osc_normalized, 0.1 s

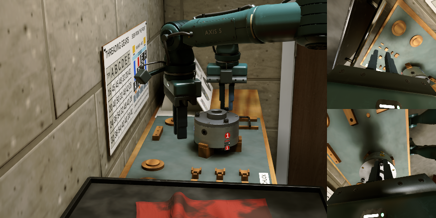R 435 -48 129, 0 -1 -100, -100 3 0, 11. L 528 280 168, 0 0 -100, 36 -93 0, 21. Base. Camera 406 1196 505, 16 -94 -30, -99 -16 -3

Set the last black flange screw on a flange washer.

[0.000, 0.000, 0.000, 0.000, 0.000, 0.000, 1.00, 0.000, 0.000, 0.000, 0.000, 0.000, 0.000, 0.62, 0.000, 0.000, 0.000]
